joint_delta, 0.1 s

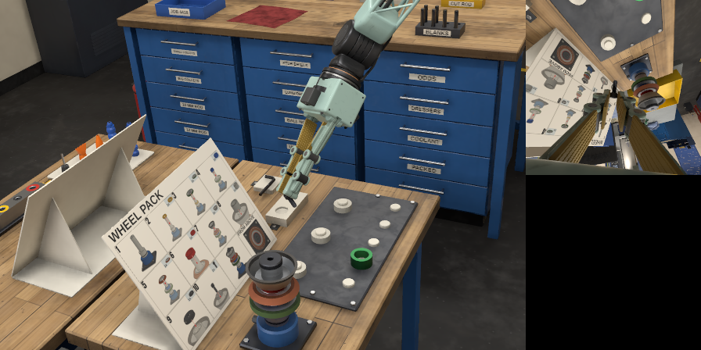R joints -6 35 108 72 43 -105, 828 300 219, 21 68 -71, -82 51 25, 15. Torso joints 145. Camera 239 1397 977, 44 -74 -50, -88 -46 -9

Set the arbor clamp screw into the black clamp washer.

R490507512579552365492
